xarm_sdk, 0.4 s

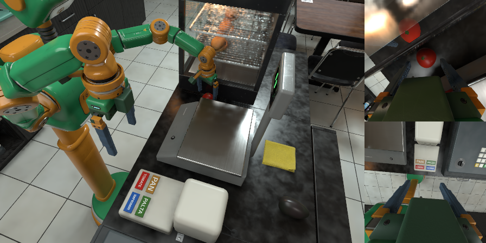R 363 -185 366, 0 0 -100, 0 -100 0, 80. L 454 342 65, 6 17 -98, 90 -44 -2, 80. Camera 584 -428 767, -20 62 -76, 95 32 1
right.set_servo_cartesian([363.3, -184.5, 366.1, -180.0, 0.0, 0.0])
right.set_gripper_position(850)
left.set_servo_cartesian([454.5, 342.3, 64.9, -179.0, -10.4, 64.0])
left.set_gripper_position(850)

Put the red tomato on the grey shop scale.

right.set_servo_cartesian([363.2, -184.4, 366.1, -180.0, -0.1, -0.1])
left.set_servo_cartesian([458.5, 350.8, 23.3, -179.0, -10.9, 63.9])
left.set_gripper_position(744)
